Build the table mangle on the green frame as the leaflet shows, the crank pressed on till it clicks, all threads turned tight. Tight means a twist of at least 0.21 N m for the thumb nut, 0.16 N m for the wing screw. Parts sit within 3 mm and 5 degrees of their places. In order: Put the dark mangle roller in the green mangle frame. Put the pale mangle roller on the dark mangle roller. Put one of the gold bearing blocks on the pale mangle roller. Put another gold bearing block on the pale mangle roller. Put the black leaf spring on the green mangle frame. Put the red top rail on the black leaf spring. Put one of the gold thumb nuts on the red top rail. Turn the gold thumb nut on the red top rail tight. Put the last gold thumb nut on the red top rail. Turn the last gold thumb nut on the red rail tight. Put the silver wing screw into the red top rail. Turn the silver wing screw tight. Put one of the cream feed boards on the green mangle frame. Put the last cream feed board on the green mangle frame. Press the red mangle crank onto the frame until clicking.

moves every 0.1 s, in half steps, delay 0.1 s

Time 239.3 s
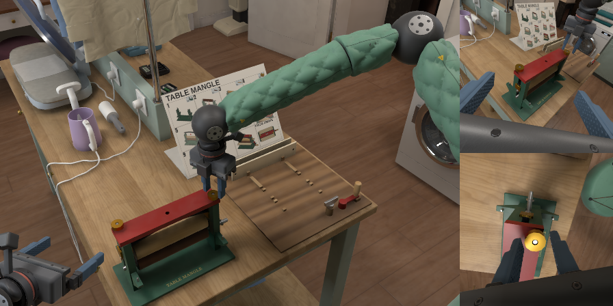C538 R484702463500600500583500445037e603607487 L420670389530537588595500468110e440685225

R549504517500460500500
R547512517500458500500
R545514516500460500500
R547514515500460500500
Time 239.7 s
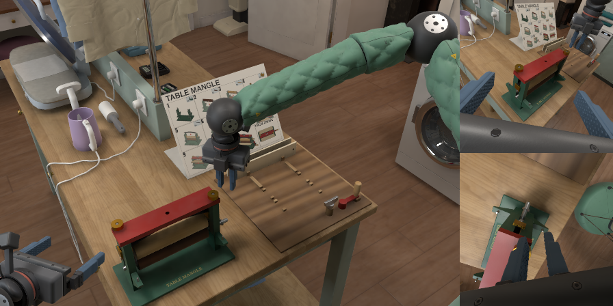C538 R492701467500600500595500469022e612610492 L420670389530537588595500468110e440685225

R549514515500460500500
R551516517500460500500
R547516517500460500500e528526519
R547516517500460500500
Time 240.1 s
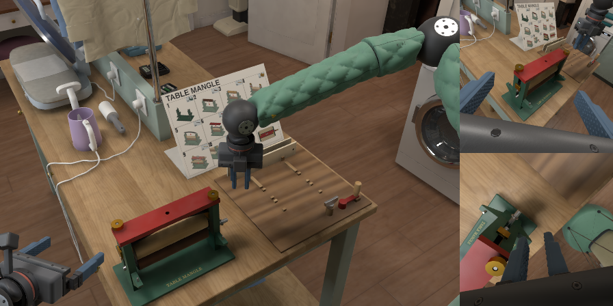C538 R502705470500600500600500498022e622615497 L420670389530537588595500468110e440685225

R547514517500460500500
R547516515500462500500
R547514515500462500500
R549514515500460500500
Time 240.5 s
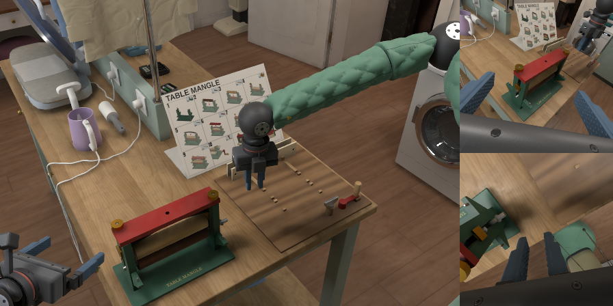C538 R511709474500600500596500527022e631620501 L420670389530537588595500468110e440685225

R549514517500460500500
R547516517500460500500e531524511
R547516517500460500500
R547514515500460500500
